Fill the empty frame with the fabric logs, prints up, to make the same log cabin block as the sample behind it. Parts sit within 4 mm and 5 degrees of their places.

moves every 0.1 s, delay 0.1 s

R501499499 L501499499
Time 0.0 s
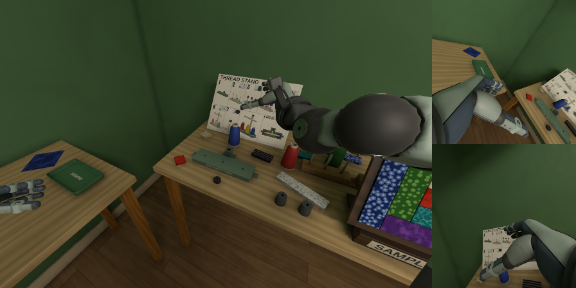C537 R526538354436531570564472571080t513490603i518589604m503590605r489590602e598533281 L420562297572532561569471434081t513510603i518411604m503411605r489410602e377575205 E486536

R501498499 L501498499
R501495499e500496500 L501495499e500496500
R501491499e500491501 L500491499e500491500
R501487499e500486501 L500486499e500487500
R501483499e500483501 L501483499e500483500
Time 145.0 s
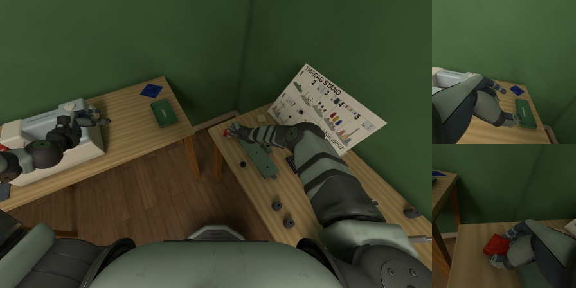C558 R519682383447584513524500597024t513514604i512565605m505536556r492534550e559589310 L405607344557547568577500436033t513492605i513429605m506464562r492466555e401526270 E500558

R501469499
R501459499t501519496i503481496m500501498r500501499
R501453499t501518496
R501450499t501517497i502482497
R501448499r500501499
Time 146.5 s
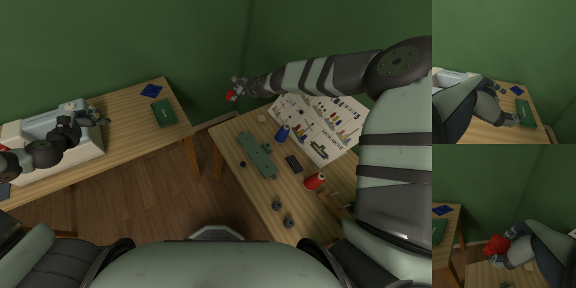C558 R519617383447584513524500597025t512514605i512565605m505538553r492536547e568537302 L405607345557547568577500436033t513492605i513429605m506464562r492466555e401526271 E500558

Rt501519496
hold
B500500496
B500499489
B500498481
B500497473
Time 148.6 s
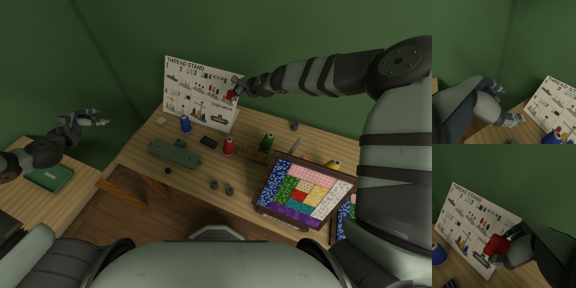C558 R519617383447584513524500597025t512514605i512565605m505538553r492536547e568537301 L405607344557547568577500436033t513492605i513429605m506464562r492466555e401526270 E500558

B499493423
B499493424
B499493428
B499494433
B499495437
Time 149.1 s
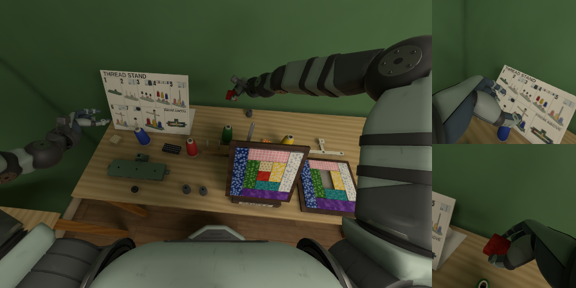C558 R519617383447584513524500597025t512514605i512565605m505538553r492536547e568537302 L405607344557547568577500436033t513492605i513429605m506464562r492466555e401526270 E500558

B499495442
B500495449
B500496454
B500497462
B499497469
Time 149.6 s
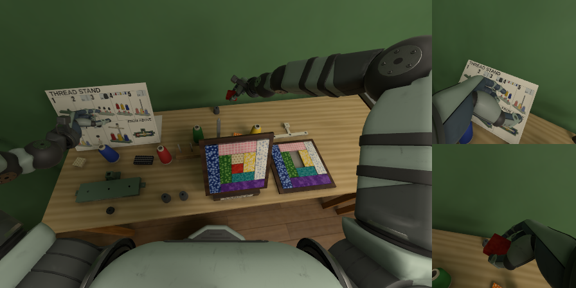C558 R518617383447584513524500597025t512514605i512565605m505538553r492536547e568537302 L405607344557547568577500436033t513492605i513429605m506464562r492466555e400526270 E500558

B500498477
B500499484
B500499492
hold
hold
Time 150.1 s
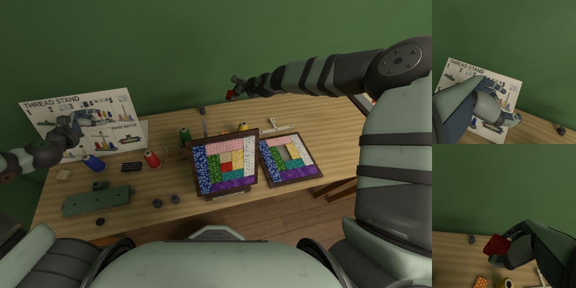C558 R519617383447584513524500597025t512514605i512565605m505538553r492536547e568537302 L405607344557547568577500436033t513492605i513429605m506464562r492466555e401526270 E500558

hold
hold
hold
R510506495500499500500
R519515490500498500500
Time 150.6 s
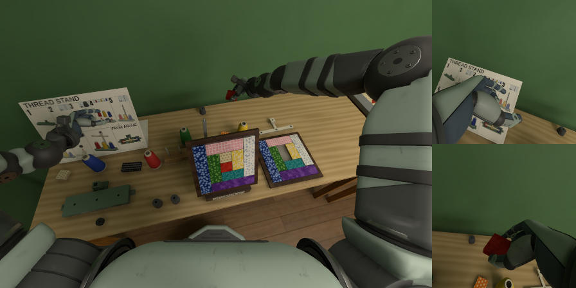C558 R519617383447584513524500597025t512514605i512565605m505538553r492536547e568537302 L405607344557547568577500436033t513492605i513429605m506464562r492466555e401526270 E500558

R530524486500496500500
R537529483500494501500
R540532481500493501500t500518496i503482496
R540533481501493500500
R540533481500492500500
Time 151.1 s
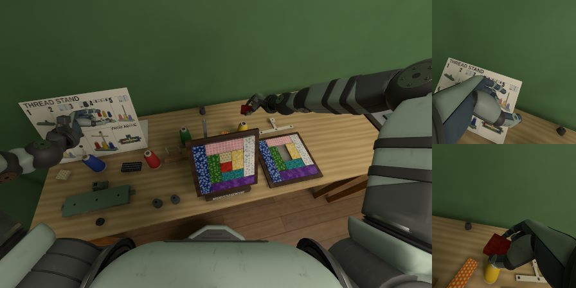C558 R534630376446584508515500599025t512514604i512565605m505538553r492536547e581543301 L405607344557547568577500436033t513492605i513429605m506464562r492466555e401526271 E500558

R539533482500491500500t501520496i501481496
R539532482500491501500
R540533482500492501500t503521496i502480496
R540533482501492500500
R540533481501492500500
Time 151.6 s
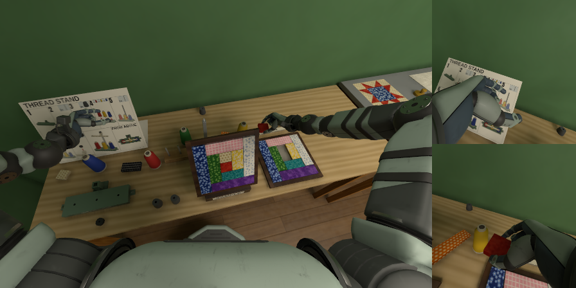C558 R556649366445583500500500600025t511514604i513565605m505538553r492536547e595556298 L405607345557547568577500436033t513492605i513429605m506464562r492466555e401526271 E500558

R539532482500492500500
R539533482500492500500t503519496
R538533482500493500500
R537532482500494500500
R530525485500496500500
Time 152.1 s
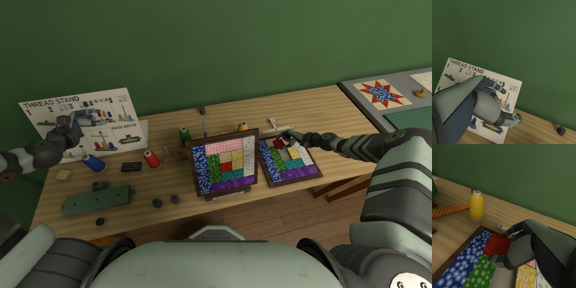C558 R577668356446584491484500599025t512514605i514565605m505538553r492536547e603575294 L405607345557547568577500436033t513492605i513429605m506464562r492466555e400526271 E500558

R522518489500498500500
R511509494501499500500
hold
R499499499
hold
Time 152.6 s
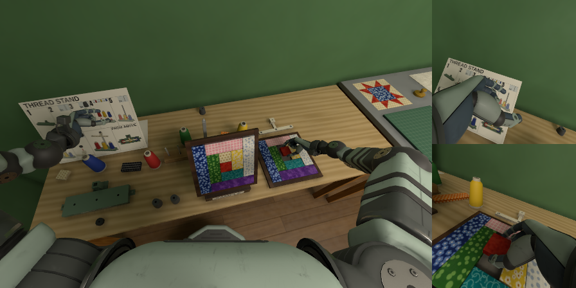C558 R587676351446584489480499598025t513514605i514565605m505538553r492536547e605587290 L405607345557547568577500436033t513492605i513429605m506464562r492466555e400526271 E500558

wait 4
R499499499
R498499499
R498499499t503520496i500481496
hold
hold
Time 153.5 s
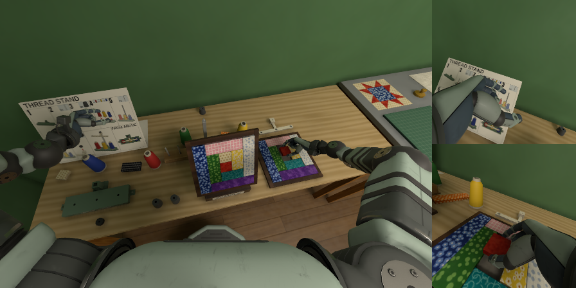C558 R587676352446584489480499598025t513514605i514565605m505538553r492536547e605587290 L405607345557547568577500436033t513492605i513429605m506464562r492466555e400526271 E500558

R500500499501501493500
R502502498502503487500t501519496
R502503498502502491500t501518496i503482496
R501505498
R499505498500500499500t500517497i502483497
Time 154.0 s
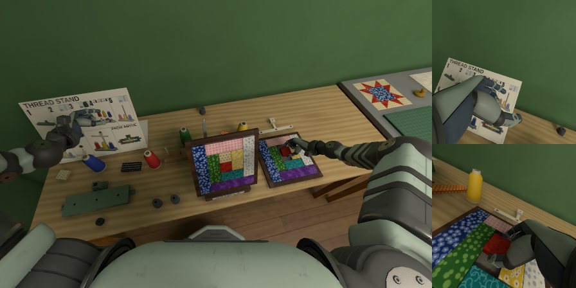C558 R588677351456589492482500598025t514514605i512565605m505538553r492536547e604581293 L405607345557547568577500436033t513492605i513429605m506464562r492466555e400526271 E500558

R497502498500500500500t500513498i501487498
R497503499499500505500t500505500i500496500
R499506499498500509500t501500500i501500500
R501508499498500508500t501500500i500501500
R502507499499500506500t501499500
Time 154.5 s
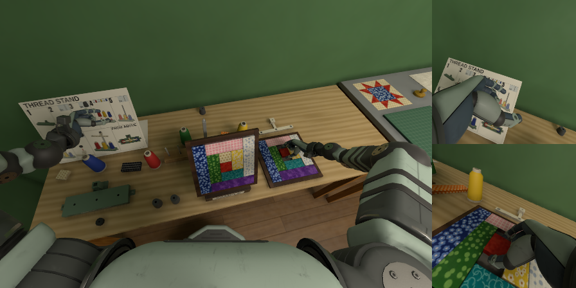C558 R587680351453588491482500598026t513513605i512566605m505538553r492536547e604587291 L405607345557547568577500436033t513492605i513429605m506464562r492466555e400526271 E500558

R501504499t501499500i500500499
Rt501497500i500502500
Rt500495500i500505500m500499503r500499502
Rt499496500m500499506r500498505
Rt499498500i501502500m500499506r500498506
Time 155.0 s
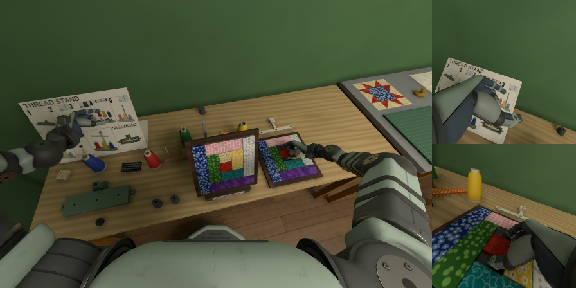C558 R587682351446584490482500598030t514510605i512568605m505537553r492536547e603593289 L405607345557547568577500436033t513492605i513429605m506464562r492466555e400526271 E500558

Ri501500500m500500505
Rt499500500m500500504r500500504
hold
R500498499499500500500m500500502
R500497500493500499500
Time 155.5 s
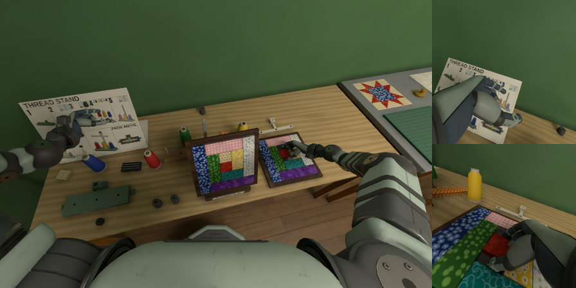C558 R587683351446584490482500598034t513507605i513571605m505536561r492534554e603593289 L405607345557547568577500436033t513492605i513429605m506464562r492466555e400526271 E500558

R499496501487500498500
R498495502485500497500
R499495500487500497500
R500497494492500499500
R503498488
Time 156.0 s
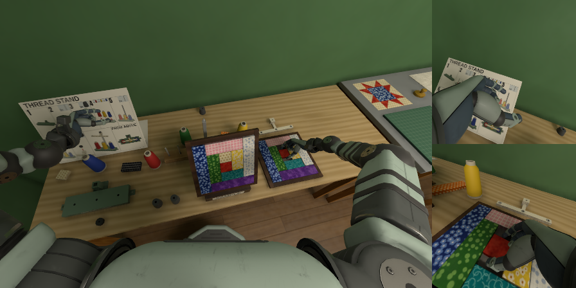C558 R587681351449582473483521596034t513507605i513571605m505536562r492534555e601589293 L405607345557547568577500436033t513492605i513429605m506464562r492466555e400526271 E500558

R503499486500500500500
R502499487
R501499491
R501499494
Ri500499500
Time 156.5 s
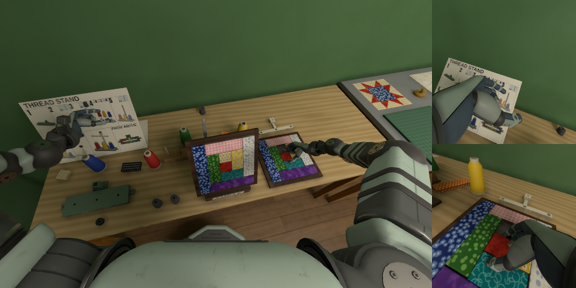C558 R588681346449581471483523596034t513507605i513572605m505536562r492534555e602585293 L405607345557547568577500436033t513492605i513429605m506464562r492466555e400526271 E500558

Ri500498500
Ri500497501
hold
Ri500496500 L499500498
R499499501i499495500 L492506496499499501500
R499497503 L482513492498498501500
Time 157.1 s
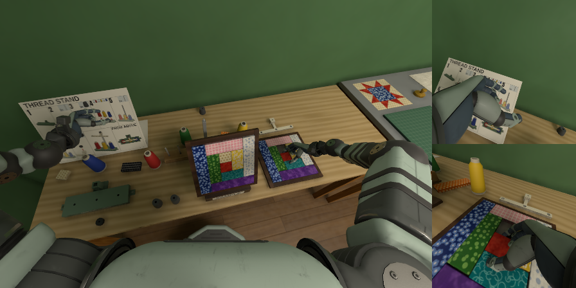C558 R589681345449581471483523596034t513507605i513573606m505536562r492534555e603585293 L404607345557547568577500436033t513492605i513429605m506464562r492466555e400526271 E500558

R499486502 L471520488498496502500
R499473500500501500500 L464526486497494503500t500503500i500497500
R502468498501506503500 L461529485495493504500t500504500i500495500
R504469498502512505500i501501500 L460528484495493504500
R505476498502512505500i501502500 L461528484496493502500
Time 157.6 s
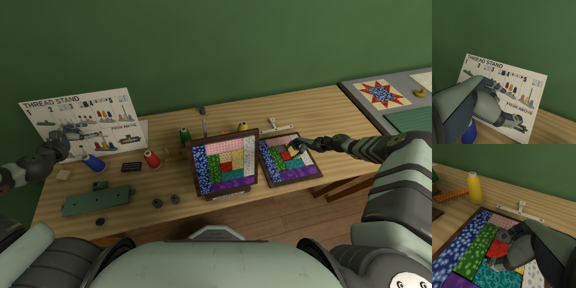C558 R589670346445580476488522597032t513507605i512568606m505536562r492534555e605576292 L386621338547554569582500443038t513495605i513426606m506464562r492466555e394534270 E500558

R504482498502510505500 L462529485498492501500
R503486498502509504500 L461530485499491501500
R502486498502509504500 L461529485500491500500
R502486498502509504500 L461529485500491500500
R503487498502509504500 L461529484500491500500
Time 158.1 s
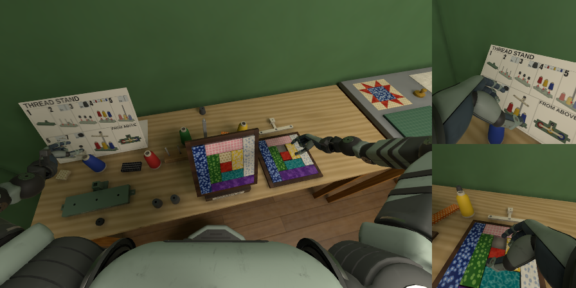C558 R590661346436576489504518598033t513507605i513570606m505536562r492534555e611567286 L366635331537557573589499455040t513497605i513425605m506464562r492466555e384548266 E500558

R503488498502508504500 L462529485500491501500
R503487498503509504500 L462529485499491501500
R503483498504513505500 L463528486494492502500
R504479497505516506500 L463526486489492503500
R504477497506517506500 L465524488486493504500
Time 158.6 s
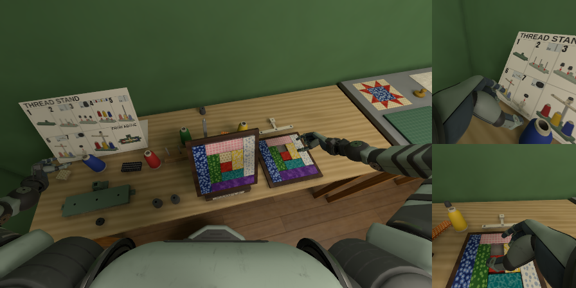C558 R592652347429570509525513596033t513507605i513570606m505536562r492534555e616562280 L342654323523562575596499472040t513497605i513425605m506464562r492466555e378565259 E500558

R504478496506517506500e513493474 L468522489484494505500
R504478496506517506500 L467523489484494504500
R504477497507517506500 L466524489485494503500
R503476497508517505500 L470522490489495502500
R503475497508517505500 L479516493494497501500
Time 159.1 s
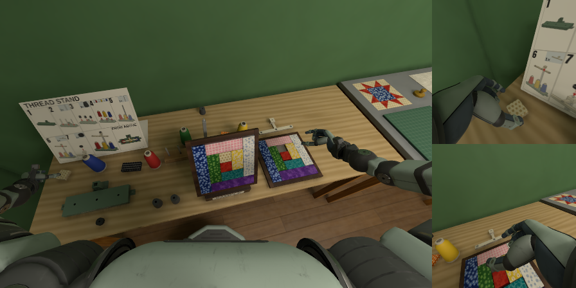C558 R594640346430559540554506584033t513507605i513570606m505536562r492534555e622557266 L323668316510582557599499483040t513497605i513425605m506464562r492466555e378573262 E500558

R504473497507516504500 L489508495
R504472497507515503500
R503475497507513503500 L501499499500500501500
R503481497505510502500
R503490498
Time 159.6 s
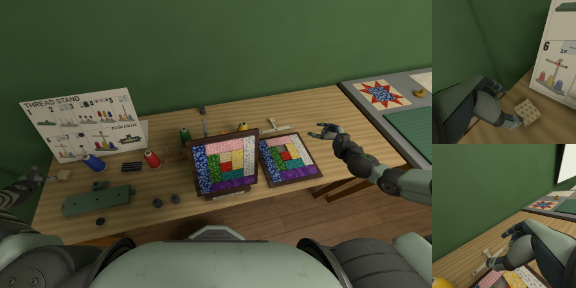C558 R596626346441547566575501566033t513507605i513570606m505536562r492534555e624554258 L319671315509584554599500485040t513497605i513425605m506464562r492466555e379579264 E500558

R501496499501501500500
hold
hold
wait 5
R501500500 L501498499
hold
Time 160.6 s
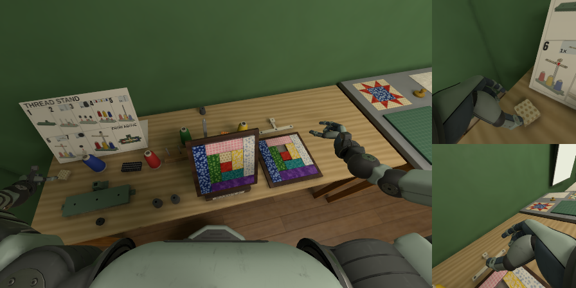C558 R596624346443547568576500564033t513507605i513570606m505536562r492534555e624553257 L319671315509584554599500485040t513497605i513425605m506464562r492466555e379579264 E500558

hold
hold
L507510507500497500500
L513521514500495500500
R501500499 L511524515
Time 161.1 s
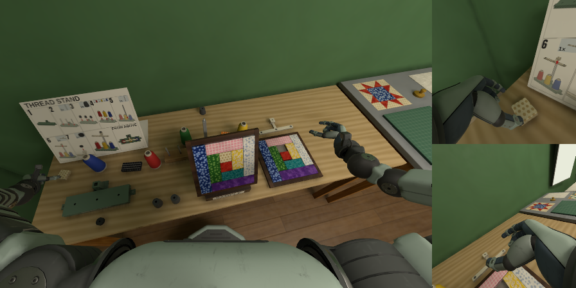C558 R596624346443547568576500564033t513507605i513570606m505536562r492534555e624553257 L321674318507584554599500487040t513497605i513424605m506464562r492466555e380580266 E500558

L504521511t500501500i500501500
L501515506t500497500i500505500
L501509503t500493500i500508500
L501504501t500490500i500510500
Lt500491500i500504500
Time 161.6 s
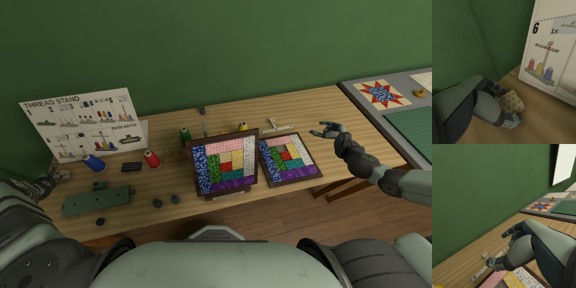C558 R596624346443547568576500564033t513507605i513570606m505536562r492534555e624553257 L323683322506584554599499489033t513493605i513430606m506464562r492466555e385591271 E500558

L501499499t500493500i500505500
Lt500501500i500504500
Lt501494499i501514498m500500498r500500498
Lt501485497i502520495m500500497
Lt501480496i502519495r500500497
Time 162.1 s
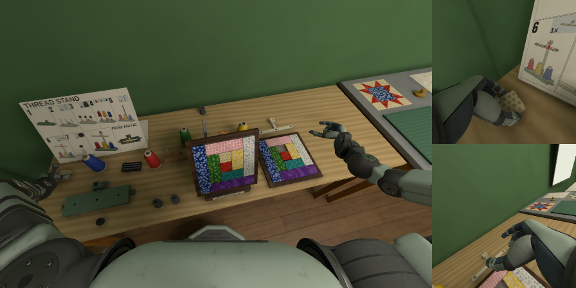C558 R596624346443547568576500564033t513507605i513570606m505536562r492534555e624553257 L323683322506584554599500489027t513490605i513437605m506464561r492466554e385591271 E500558

Lt501476495i502521495m500500497
L500498499m500500497r500500498
L500494499r500500498
L501489499t502479496i504521495m500500497r500500498
L501483499t501482497i503519496r500500498
